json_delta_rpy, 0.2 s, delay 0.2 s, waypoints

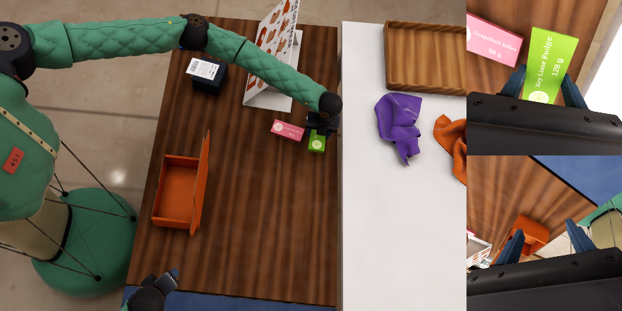R 552 -265 197, 1 42 -91, -71 -63 -30, 70. L 1006 331 63, 1 1 -100, 100 -8 1, 58. Base. Camera 765 -436 1480, -4 42 -91, 99 10 0

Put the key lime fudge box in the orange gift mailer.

{"right": {"position": {"x": -0.9, "y": 0.3, "z": 0.4}, "rotation": {"roll": -0.2, "pitch": -0.4, "yaw": 0.5}}, "left": {"position": {"x": -84.3, "y": 0.7, "z": 57.5}, "rotation": {"roll": -0.2, "pitch": 0.4, "yaw": -0.2}, "grip": 0.49}, "base": {"forward": 0.2, "left": -0.2, "turn_left": 0.0}}
